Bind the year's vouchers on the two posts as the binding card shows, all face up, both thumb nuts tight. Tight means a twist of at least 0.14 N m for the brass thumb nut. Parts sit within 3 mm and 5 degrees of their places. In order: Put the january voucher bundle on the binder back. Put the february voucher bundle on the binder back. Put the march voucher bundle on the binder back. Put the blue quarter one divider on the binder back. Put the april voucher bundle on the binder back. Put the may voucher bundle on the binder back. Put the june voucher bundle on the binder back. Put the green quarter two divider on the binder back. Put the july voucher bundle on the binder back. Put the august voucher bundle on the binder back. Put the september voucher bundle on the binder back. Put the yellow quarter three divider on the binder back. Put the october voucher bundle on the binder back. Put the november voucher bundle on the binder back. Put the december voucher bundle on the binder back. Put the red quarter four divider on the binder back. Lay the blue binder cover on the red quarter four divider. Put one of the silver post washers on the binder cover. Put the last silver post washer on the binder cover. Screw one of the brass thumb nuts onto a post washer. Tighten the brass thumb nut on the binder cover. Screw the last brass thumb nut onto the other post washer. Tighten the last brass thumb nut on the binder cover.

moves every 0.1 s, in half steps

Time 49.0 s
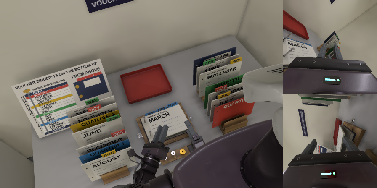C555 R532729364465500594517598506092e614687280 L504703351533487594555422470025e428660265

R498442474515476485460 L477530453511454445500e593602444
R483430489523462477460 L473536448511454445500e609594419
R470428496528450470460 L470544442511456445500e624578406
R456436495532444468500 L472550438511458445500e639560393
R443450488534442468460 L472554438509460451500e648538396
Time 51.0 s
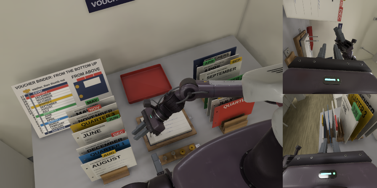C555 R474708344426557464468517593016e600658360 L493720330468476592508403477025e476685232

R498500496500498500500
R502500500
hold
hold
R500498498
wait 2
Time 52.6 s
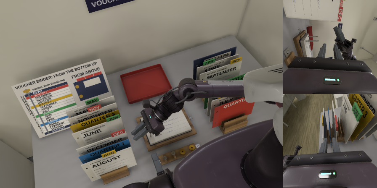C555 R474709344426556464467517593016e599658360 L493720330468476592508403477025e476685232

R485512489
R473522484
R465528480
R469522482
R479514487500500500484
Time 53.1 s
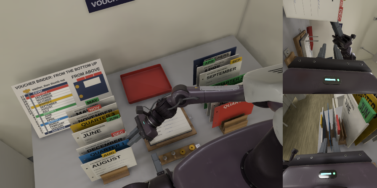C555 R466714341426556463467517593016e592661358 L493720330468476592508403477025e476685232

R492506495
hold
hold
hold
hold
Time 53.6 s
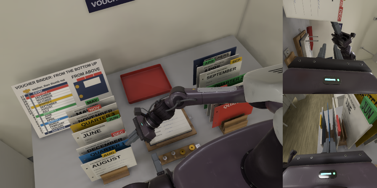C555 R465715340426556463467517593001e590661358 L493720330468476592508403477025e476685232

hold
R504492500
R506480504
R513458511
R523440517
R536418524
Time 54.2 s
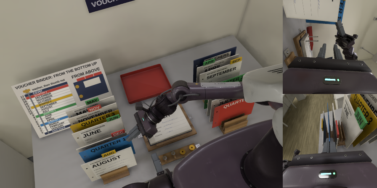C555 R468707343426556464467517593001e594658360 L493720330468476592508403477025e476685232

R546406531
R560410536
R575424539500500500500
R593446540
R609466541
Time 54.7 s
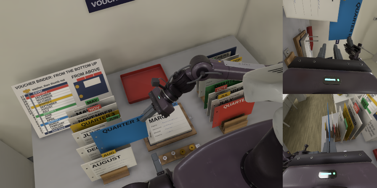C555 R486686353426557464468517593001e612648364 L493720330468476592508403477025e476685232

R617478543
R617484543
R607486541492500499500
R589488540484498495500
R557490540469498488500 L496490502506500500500
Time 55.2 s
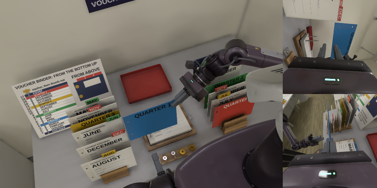C555 R516682365427556461468523592001e634639358 L494720330468476592509403477025e476685232

R529490540455500483500 L495474508512500503500e508502501
R510490537447500481500 L491452517520500507500e516502499
R502490534445500480500 L489434521529500510500e520502501
R502488532445500480500e420464541 L489426523533500512500e522506505
R502488528449500483500e420448539 L491428521533500512500e525506508
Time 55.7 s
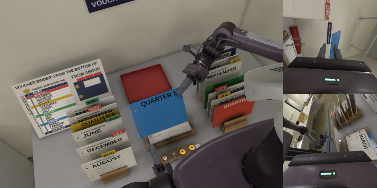C555 R520679375436542436476568569001e619634367 L491706335470455584515411457025e480686233

R501488522465500488500e436458526 L493446512525500508500e518506507
R501492512479500491500e455472515 L496468506514500505500e510504505
R502496504 L498484500508500503500e508502501
R502498500498500498500 L500492498e508500499
R500498496 Le504500500
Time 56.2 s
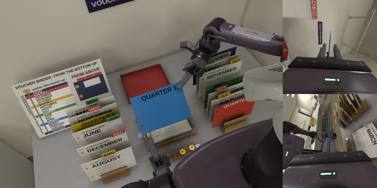C555 R521677379438533429481582555001e609627370 L490698338473443577519418446025e484686233

hold
hold
hold
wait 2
R500498494
L498498496
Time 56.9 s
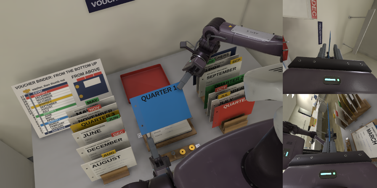C555 R521677379438533429481582555001e610628370 L491698338473443577519418446025e484686233

hold
hold
L500500498
L500498500
L498494506
L495488512e498500502
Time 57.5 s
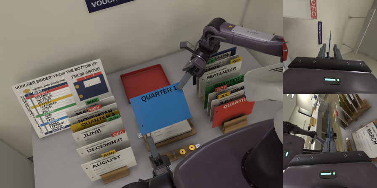C555 R521677379438533429481582555001e610628370 L490697339473443577519418446025e483686233

L492480525e494500502
L488474533502502500500e487504511
L490478529
L493484516500500500475
L496492506
